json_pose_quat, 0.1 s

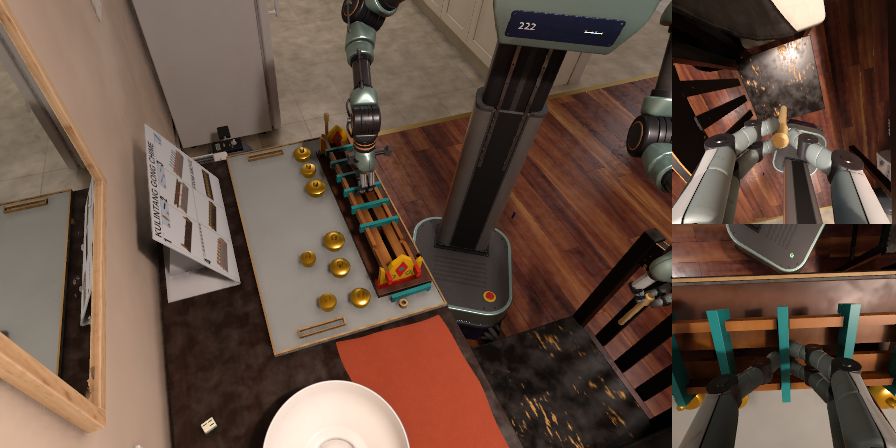R 236 -402 850, 2 1 -100, 86 52 2, 5, tips 0 -10 145, 12 12 146, -12 11 147. L 543 259 967, 0 0 -100, 18 -98 0, 6, tips 0 11 145, 12 -13 146, -12 -12 146. Base. Camera 1152 -278 1800, -62 -14 -77, -21 98 0
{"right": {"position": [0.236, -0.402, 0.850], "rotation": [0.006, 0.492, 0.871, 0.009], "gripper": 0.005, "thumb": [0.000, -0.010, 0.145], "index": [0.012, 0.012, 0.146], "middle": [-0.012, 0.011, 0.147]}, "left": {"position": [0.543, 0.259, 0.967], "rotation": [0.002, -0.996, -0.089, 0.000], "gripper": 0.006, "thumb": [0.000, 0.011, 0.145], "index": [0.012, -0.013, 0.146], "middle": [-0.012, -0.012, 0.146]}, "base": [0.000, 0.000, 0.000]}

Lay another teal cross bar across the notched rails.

{"right": {"position": [0.235, -0.401, 0.848], "rotation": [0.006, 0.492, 0.870, 0.009], "gripper": 0.000, "thumb": [0.000, 0.004, 0.139], "index": [0.012, 0.000, 0.141], "middle": [-0.012, -0.001, 0.142]}, "left": {"position": [0.543, 0.259, 0.968], "gripper": 0.000, "thumb": [0.000, -0.002, 0.139], "index": [0.012, -0.002, 0.142], "middle": [-0.012, 0.000, 0.141]}}
